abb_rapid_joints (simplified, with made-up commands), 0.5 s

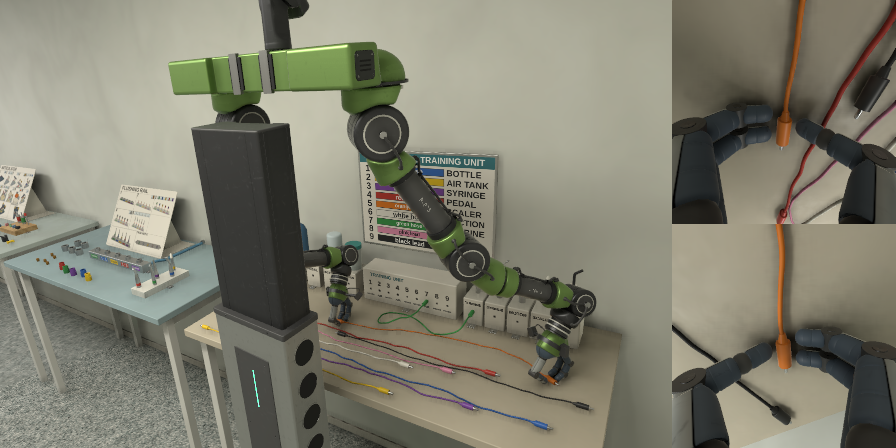R joints 45 26 42 -13 -106 -18, 372 -543 1, 0 0 -100, 90 -44 0, 21, tips 0 -20 129, 12 19 131, -12 19 131. L joints -15 -9 87 20 -113 30, 307 123 1, 0 0 -100, -97 -23 0, 22, tips 0 20 130, 12 -19 131, -12 -19 130. Torso joints 828. Base. Camera -768 -805 866, 72 61 -33, 62 -78 -8
T_ROB_R: MoveAbsJ [44.7,25.8,42.0,-12.6,-106.0,-18.1], v10, fine, tool0;
T_ROB_R: g_MoveTo 21.4;
T_ROB_R: Set_thumb [0.0,-19.7,129.3];
T_ROB_R: Set_index [11.5,19.0,130.8];
T_ROB_R: Set_middle [-11.5,18.5,130.9];
T_ROB_L: MoveAbsJ [-15.1,-8.9,86.7,19.5,-113.1,30.2], v10, fine, tool0;
T_ROB_L: g_MoveTo 21.6;
T_ROB_L: Set_thumb [0.0,19.8,129.6];
T_ROB_L: Set_index [11.5,-18.9,130.6];
T_ROB_L: Set_middle [-11.5,-18.9,130.3];
Set_torso [827.7];
Set_base [0.0,0.0,0.0];

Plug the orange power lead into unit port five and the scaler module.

T_ROB_R: MoveAbsJ [44.7,26.0,41.6,-12.6,-105.6,-18.0], v10, fine, tool0;
T_ROB_R: g_MoveTo 9.3;
T_ROB_R: Set_thumb [0.0,-13.1,129.5];
T_ROB_R: Set_index [11.5,12.3,130.8];
T_ROB_R: Set_middle [-11.5,11.6,131.0];
T_ROB_L: MoveAbsJ [-15.1,-8.8,86.2,19.4,-112.7,30.1], v10, fine, tool0;
T_ROB_L: g_MoveTo 9.6;
T_ROB_L: Set_thumb [0.0,13.1,129.4];
T_ROB_L: Set_index [11.5,-12.2,130.6];
T_ROB_L: Set_middle [-11.5,-12.6,130.3];
Set_base [0.0,-0.1,0.0];
